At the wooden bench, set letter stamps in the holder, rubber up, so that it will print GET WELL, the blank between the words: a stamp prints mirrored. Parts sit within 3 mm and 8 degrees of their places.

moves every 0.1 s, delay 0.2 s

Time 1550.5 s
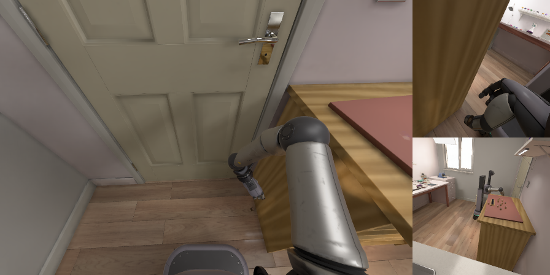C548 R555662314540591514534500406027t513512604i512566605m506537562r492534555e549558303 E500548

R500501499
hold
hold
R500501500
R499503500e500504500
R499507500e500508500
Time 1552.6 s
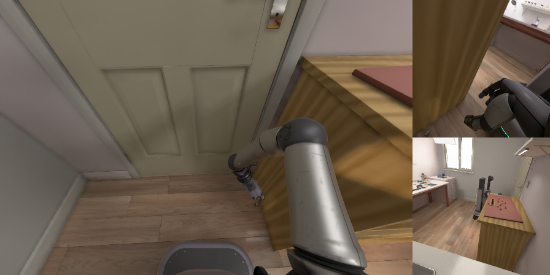C548 R555664314540591514534500406027t513512604i512566605m506537562r492534555e548559304 E500548

R500525499e500526500
R500526499e500527500
R500528500e500528500
R500527500e500528500
R499527500e500528500
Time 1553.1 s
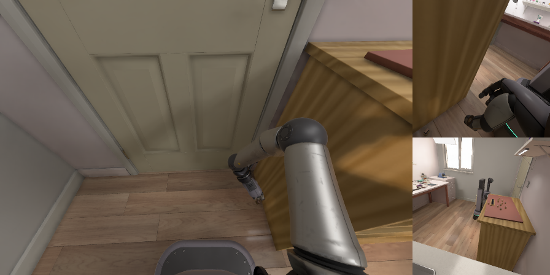C548 R555664314540591514534500406027t513512604i512566605m506537562r492534555e548559304 E500548

R499526500e500527500
R499525500e500526500
R500524500e500525500
R500524499e500525500
R500525499e500526500
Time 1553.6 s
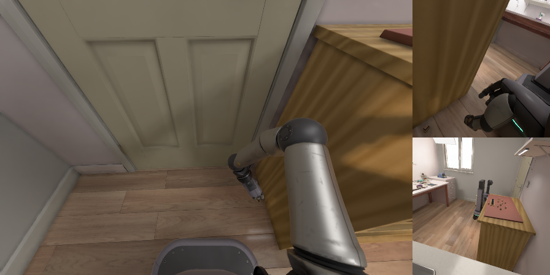C548 R555664314540591514534500406027t513512604i512566605m506537562r492534555e548559304 E500548

R500526500e500527500
R500527500e500528500
R500527500e500528500
R500527500e500528500
R500527500e500528500
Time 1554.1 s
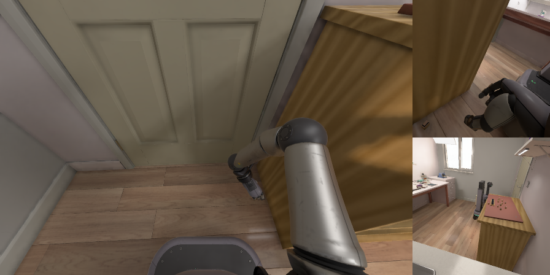C548 R555664314540591514534500406027t513512604i512566605m506537562r492534555e548559304 E500548

R499527500e500528500
R499527500e500528500
R499526500e500527500
R500526500e500527500
R500525500e500526500
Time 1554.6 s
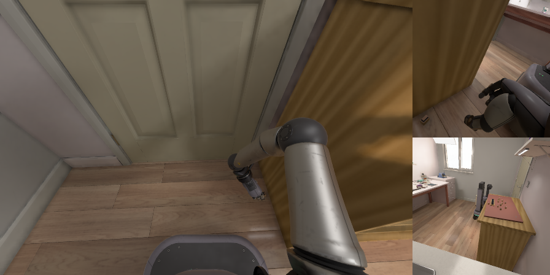C548 R555664314540591514534500406027t513512604i512566605m506537562r492534555e548559304 E500548

R500524499e500525500
R500520499e501521499
R500516500e501517499
R500511500e501512499
Re500506499
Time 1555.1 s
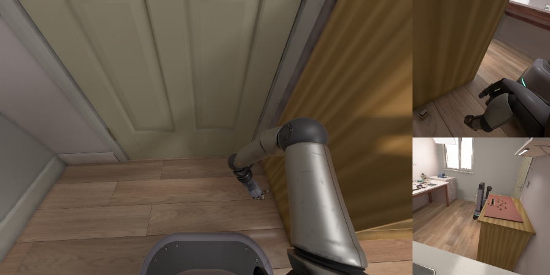C548 R555663314540591514534500406027t513512604i512566605m506537562r492534555e548559304 E500548

hold
hold
hold
R509505505
R519511512
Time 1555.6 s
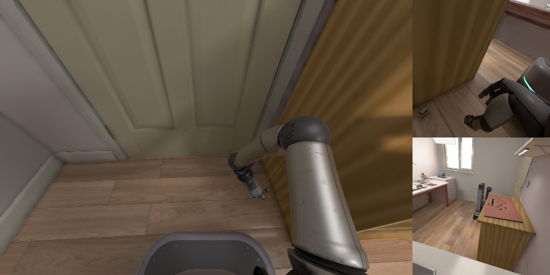C548 R555662314540591514534500406027t513512604i512566605m506537562r492534555e549558303 E500548

R531521520500499500500
R539531525
R543542527
R542549527501499499500
R535547522
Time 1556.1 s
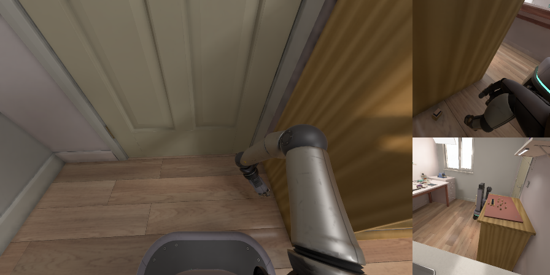C548 R566670321539591514534500406027t513512604i512566605m506537562r492534555e552565304 E500548

R526540517
R516526510
hold
R502504502
R500500501500499500500
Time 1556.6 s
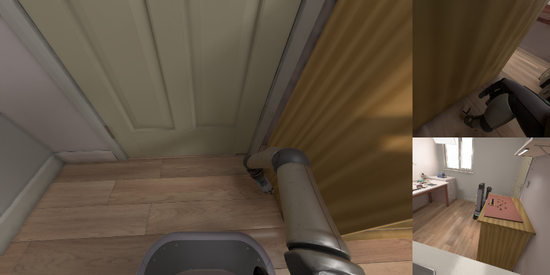C548 R578687329540591515535500406027t513512604i512566605m506537562r492534555e554586303 E500548

hold
R500499500
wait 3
R500500501
hold
hold
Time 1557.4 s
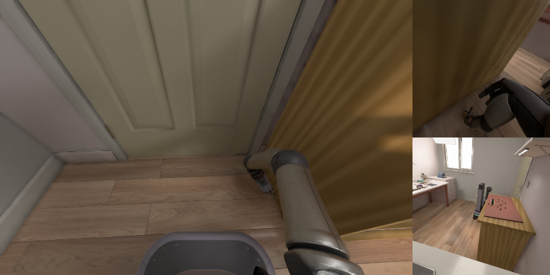C548 R578687329540591515536500407027t513512604i512566605m506537562r492534555e553588303 E500548

R500499500
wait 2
R502505500t500508500i501492500
R504512501t500512500i501488500
R504518501t500512500i501488500
R504518502t500501500i500499500
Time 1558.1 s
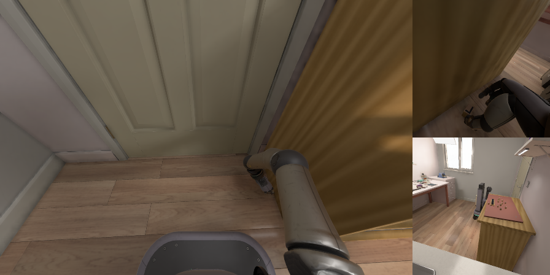C548 R578688329540591515536500407025t513513604i512565605m506537562r492534555e553588303 E500548

R504516501t500505499i500495499m500500499r500500499
R503512501t500501500i500499500m499500500r500500501
R502507500t500504499i500495499r499500500
Rt500506498i501493498m500500498r500500498
Rt500509497i501490497m500500497
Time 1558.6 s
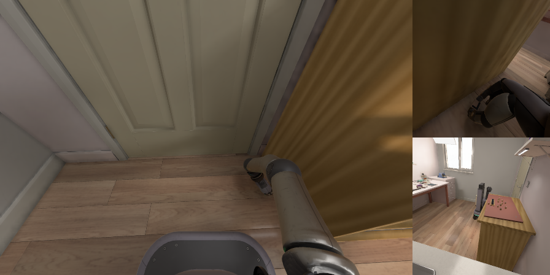C548 R580695330540591515536500407010t513523604i513554605m505537562r492534555e552597301 E500548

hold
Rm500500497r500500498
Rr500500498
Rm500500497r500500498
Rr500500498
hold
Rm500500498r500500498
R499498500
